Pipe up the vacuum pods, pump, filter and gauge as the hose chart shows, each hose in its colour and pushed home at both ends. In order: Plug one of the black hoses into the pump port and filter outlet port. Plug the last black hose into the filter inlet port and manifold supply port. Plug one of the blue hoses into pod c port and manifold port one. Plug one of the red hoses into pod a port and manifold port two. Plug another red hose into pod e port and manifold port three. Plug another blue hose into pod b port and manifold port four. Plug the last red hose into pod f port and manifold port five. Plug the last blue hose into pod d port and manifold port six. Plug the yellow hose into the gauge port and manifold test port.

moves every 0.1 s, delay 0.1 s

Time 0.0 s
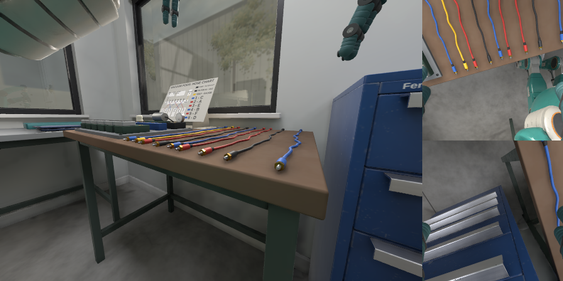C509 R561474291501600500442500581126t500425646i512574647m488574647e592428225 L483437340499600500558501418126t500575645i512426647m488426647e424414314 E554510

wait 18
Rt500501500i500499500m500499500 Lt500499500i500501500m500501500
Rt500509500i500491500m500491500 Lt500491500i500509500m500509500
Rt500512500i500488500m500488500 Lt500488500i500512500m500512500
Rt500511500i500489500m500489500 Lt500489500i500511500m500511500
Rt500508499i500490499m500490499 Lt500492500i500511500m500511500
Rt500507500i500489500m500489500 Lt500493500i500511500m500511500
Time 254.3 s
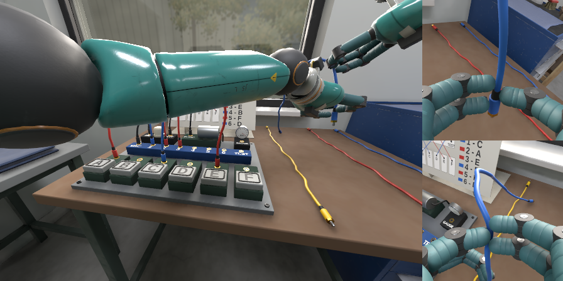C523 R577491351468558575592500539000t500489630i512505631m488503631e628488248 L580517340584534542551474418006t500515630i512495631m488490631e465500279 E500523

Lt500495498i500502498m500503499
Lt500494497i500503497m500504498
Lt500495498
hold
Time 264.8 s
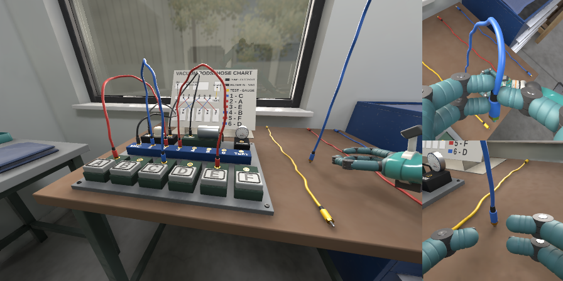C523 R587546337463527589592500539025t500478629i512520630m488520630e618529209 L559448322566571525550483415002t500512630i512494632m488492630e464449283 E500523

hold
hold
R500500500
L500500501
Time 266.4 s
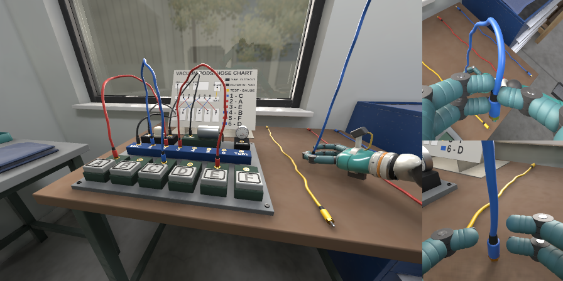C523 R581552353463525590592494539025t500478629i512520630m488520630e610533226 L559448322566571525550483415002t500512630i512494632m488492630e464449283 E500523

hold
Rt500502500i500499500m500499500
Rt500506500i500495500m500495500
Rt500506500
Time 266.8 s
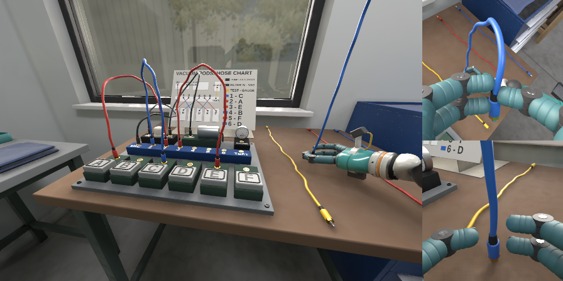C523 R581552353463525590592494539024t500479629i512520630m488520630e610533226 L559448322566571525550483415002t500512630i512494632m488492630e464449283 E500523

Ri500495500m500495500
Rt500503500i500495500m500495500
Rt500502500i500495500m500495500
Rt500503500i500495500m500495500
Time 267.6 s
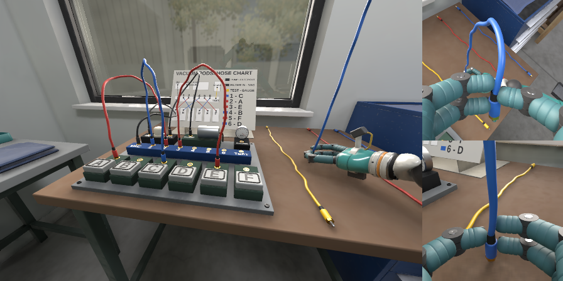C523 R581552353463525590592494539006t500487630i512509631m488511631e610533226 L559448322566571525550483415002t500512630i512494632m488492630e464449283 E500523

Rt500498499i500495500
Ri500494500
Rt500502499i500497499
Rt500505498i500499498m500498499
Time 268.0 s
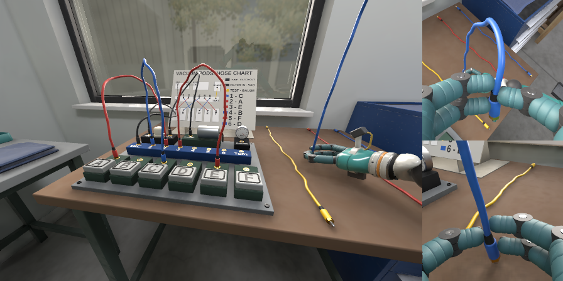C523 R581552353463525590592494539006t500484630i512504631m488512630e610533226 L559448322566571525550483415002t500512630i512494632m488492630e464449283 E500523

Rt500506498i500499498m500497499
hold
hold
R499479496t500505497i500496498m500496498e504498496 L479508501501500499500
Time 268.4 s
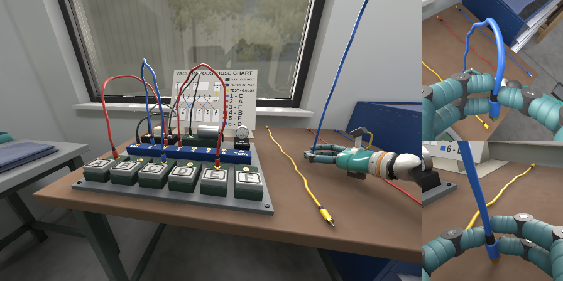C523 R581552353463525590592494539005t500486630i512505631m488511630e610533226 L559448322566571525550483415002t500512630i512494632m488492630e464449283 E500523

R498459492500499500500t500508495i500494496m500494497e509495494 L458517501502500499500
R493454492499497500500t500511493i500491495m500491496e510492497 L447520503502500498500
R487459493499495500500 L447520502e452533508
R479465496500492499500t500511494m500492496 L449520502501501499500e454532504
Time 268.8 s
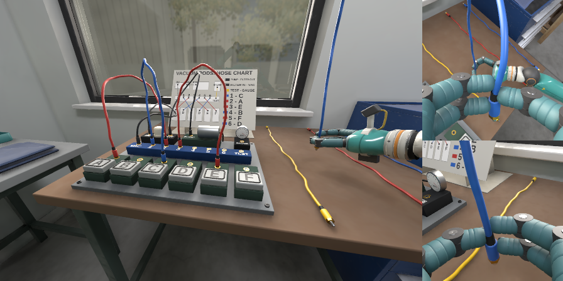C523 R579536350460525588591495542003t500487629i512504630m488510630e613531225 L542454323568568527550484415002t500512630i512494632m488491630e449459288 E500523

R473474499499489499500 L450521502501501499500
R465479502499485500500 L449521502501501499500
R460482504499483500500m500492496 L449519502501500499500
R456486505499482499500 L449520502501500498500
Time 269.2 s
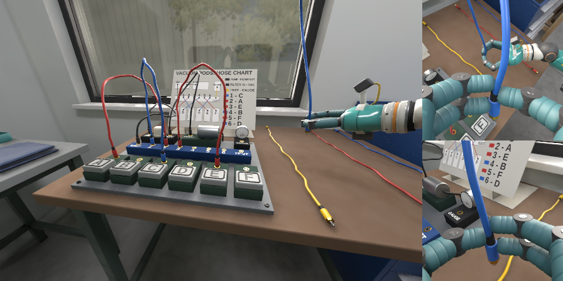C523 R565525350446527580582495558002t500488629i512504630m488510630e616526231 L520463324569566528549485414002t500512630i512494632m488491630e429471288 E500523

R456486505499481499500i500491495 L449520502502499498500
R456487505499481500500 L450521502503496499500e459526481
R456488505499482500500 L451521503504494500500e461525479
R455490506499485500500 L452523504505491500500e461523475
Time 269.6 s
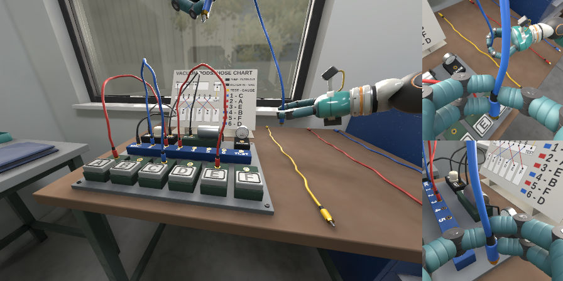C523 R546519352427529562563495577002t500488629i512504630m488510630e612522245 L499472325570563534552487416002t500512630i512495632m488491630e409483282 E500523

R453495506498487501500 L452524505505489500500e461523471
R453497505498491502500 L452522504507487500500e463521468
R452502505497494503500 L452524505507486500500
R450506505496497503500 L453525505507485499500
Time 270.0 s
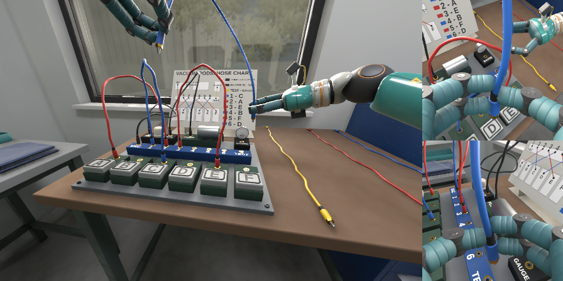C523 R525518354417529547549498587002t500488629i512504630m488510630e601520257 L477482327563559551566494425002t500512630i512495631m488491630e393493269 E500523

R449507506496499504500 L453523505507485499500m500509495
R449509506496499505500 L453524505507485500500
R450510506497500504500 L453524506508485500500
R456512505497500504500 L453524506508484500500e484521460
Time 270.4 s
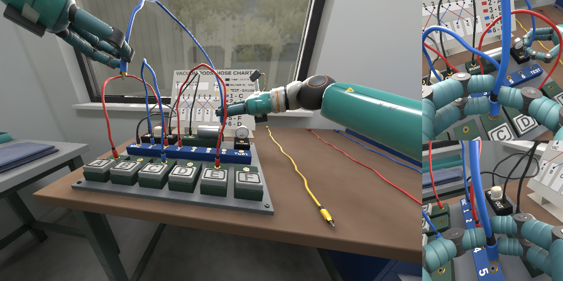C523 R503521357414526543546507588002t500488629i512504630m488510630e588521265 L457492330550552569581500441002t500512630i512495631m488491630e379501253 E500523

R463515504497500503500 L456523505507486500500e489521464
R470519504498500502500 L473514503504491500500
R477523504499500502500 L491505501
R484524505
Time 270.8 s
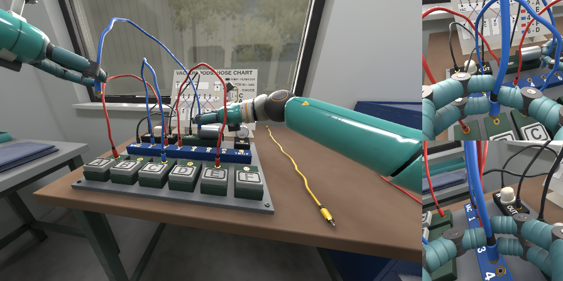C523 R488528359412524542546512588002t500488629i512504630m488510630e575523268 L442499332538545581590504456002t500512630i512495632m488491630e374508238 E500523

R490526504
R495517502
R499506500
hold
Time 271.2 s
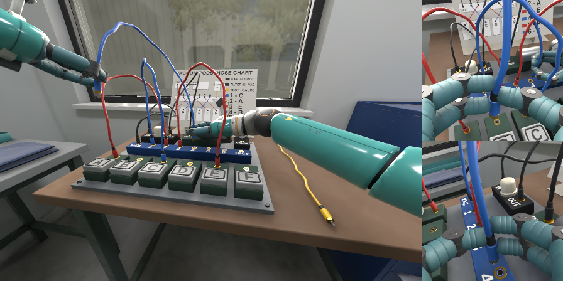C523 R484536360412523542546512588002t500488629i512504630m488510630e568525268 L442499332538545581590504456002t500512630i512495632m488491630e374509238 E500523

hold
hold
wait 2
R500502500502503499500
R501504501504505498500e500507492
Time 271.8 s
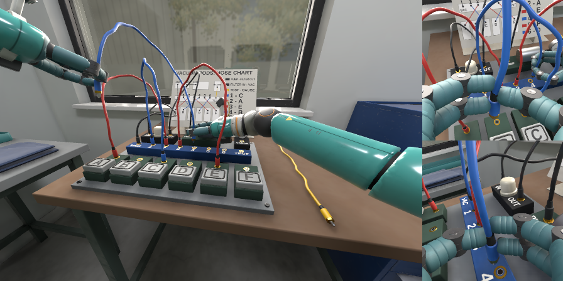C523 R484537360412523542546512588002t500488629i512504630m488510630e568525268 L442499332538545581590504456002t500512630i512495631m488491630e374509238 E500523

R501506500505506497500
R500505500505505498500
R500506500503503499500
R500505500
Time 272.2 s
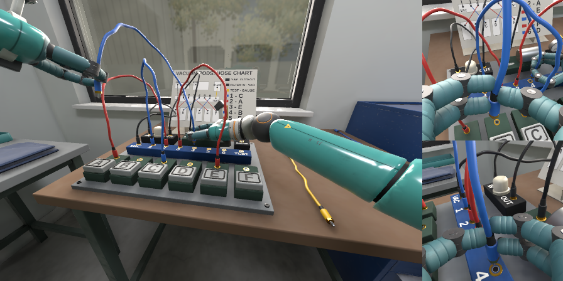C523 R485539360417523550553505585002t500488629i512504630m488510630e568528265 L442499332538545581590504456002t500512630i512495631m488491630e374509238 E500523

R500506500
R500507500
R500505500
hold
